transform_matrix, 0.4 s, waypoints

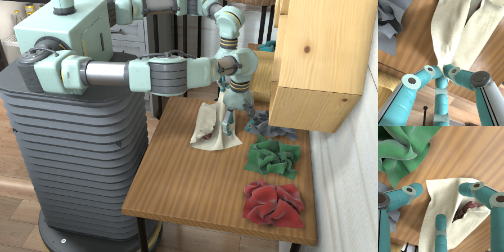R 573 -20 88, 0 0 -100, -100 0 0, 57, tips 0 -37 147, 32 18 147, -31 18 147. L 513 153 126, 0 -17 -99, -50 -85 14, 0, tips 0 12 148, 5 -2 148, -5 -2 149. Base. Camera 618 -999 846, -16 77 -62, 98 20 0
right matrix: -0.001 -1.000 0.004 0.573 -1.000 0.001 0.000 -0.020 0.000 -0.004 -1.000 0.088; gripper: 0.057; thumb: 0.000 -0.037 0.147; index: 0.032 0.018 0.147; middle: -0.031 0.018 0.147
left matrix: 0.867 -0.499 0.005 0.513 -0.491 -0.855 -0.168 0.153 0.088 0.143 -0.986 0.126; gripper: 0.000; thumb: 0.000 0.012 0.148; index: 0.005 -0.002 0.148; middle: -0.005 -0.002 0.149
base: 0.000 0.000 0.000

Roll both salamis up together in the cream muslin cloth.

right matrix: 0.000 -1.000 0.004 0.573 -1.000 0.000 0.000 -0.020 0.000 -0.004 -1.000 0.088; gripper: 0.060; thumb: 0.000 -0.038 0.146; middle: -0.032 0.018 0.147
left matrix: 0.867 -0.499 0.006 0.508 -0.490 -0.854 -0.175 0.152 0.092 0.149 -0.985 0.129; gripper: 0.033; thumb: 0.000 -0.012 0.133; index: -0.026 0.015 0.123; middle: 0.027 0.015 0.122
